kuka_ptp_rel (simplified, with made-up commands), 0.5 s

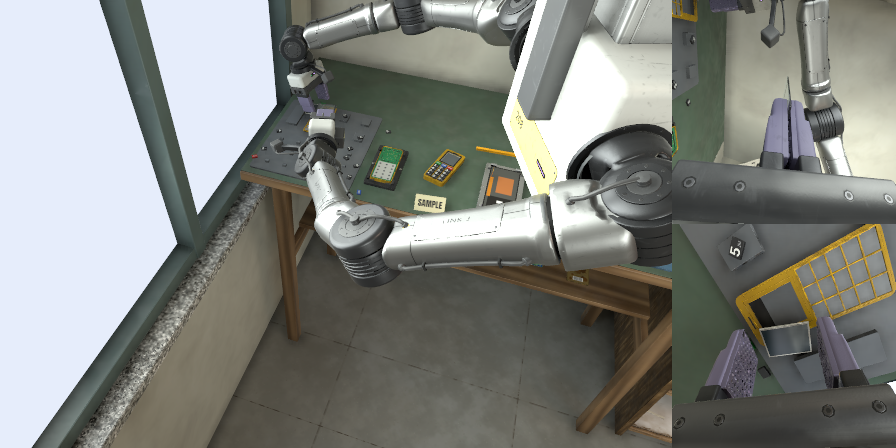R joints 44 62 -62 59 85 -86 32, 433 -600 906, -29 12 -95, 62 78 -10, 55. L joints 62 -11 -102 63 24 23 131, 411 -342 1045, -11 -99 1, 1 1 100, 1. Torso joints 468. Base. Camera 433 661 1787, -3 -67 -74, -100 4 1

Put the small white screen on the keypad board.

R: PTP_REL {A1 -0.56, A2 -1.58, A3 -0.12, A4 -2.89, A5 -0.48, A6 1.14, A7 -1.93}
L: PTP_REL {A1 -0.02, A2 -0.05, A3 0.00, A4 -0.06, A5 0.00, A6 0.02, A7 0.00}
L: GRIP(0.0)
